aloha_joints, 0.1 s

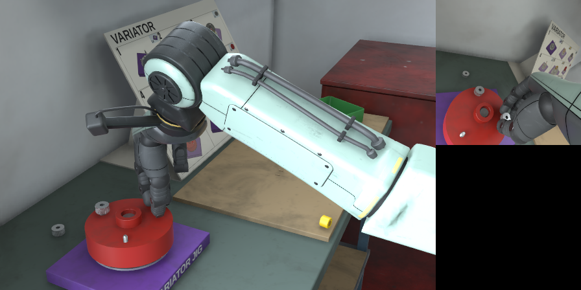R joints -3 9 104 -26 -87 42, 611 -53 894, -1 0 -100, 71 -70 -1, 9, tips 24 43 148, 31 72 150, 8 69 149, -13 50 69. Torso joints 706. Camera 237 451 1278, 44 -79 -43, -88 -48 0
[-0.046, 0.165, 1.808, -0.458, -1.515, 0.739, 0.08, 0.024, 0.043, 0.148, 0.031, 0.072, 0.150, 0.008, 0.069, 0.149, -0.013, 0.050, 0.069, 0.706]

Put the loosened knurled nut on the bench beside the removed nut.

[0.030, 0.123, 1.864, -0.268, -1.399, 0.416, 0.00, 0.019, 0.057, 0.143, 0.029, 0.063, 0.147, 0.008, 0.064, 0.147, -0.013, 0.052, 0.067, 0.706]
